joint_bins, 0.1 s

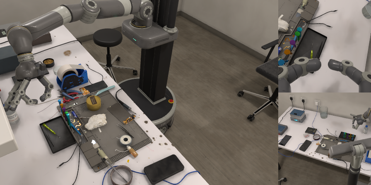R joints -2 76 62 27 -52 84 -26, 829 354 190, 8 58 -81, 91 29 30, 13, tips 0 -19 158, 30 125 157, 0 17 161, -30 124 157. Torso joints 681. Camera 913 1159 905, -45 -59 -67, -82 57 5

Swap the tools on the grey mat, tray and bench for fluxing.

128 128 128 128 128 128 128 27 128 125 132 128 128 128 128 132 131 128 128 128 128
